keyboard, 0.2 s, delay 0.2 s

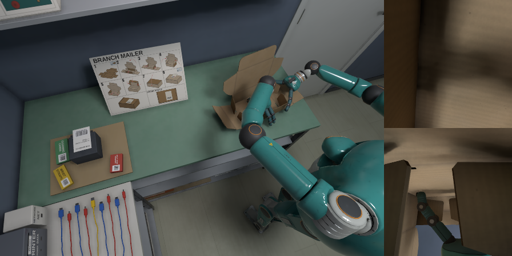R 452 915 664, -75 51 -42, 48 -1 -88, 126, tips 0 -100 127, 12 97 133, -12 100 131. L 376 942 583, 18 98 -1, -56 11 82, 126, tips 0 90 135, 12 -87 138, -12 -85 139. Base. Camera 959, 1 89 46, 100 -1 0

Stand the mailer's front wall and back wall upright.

R> w2 middle 0 -1 0
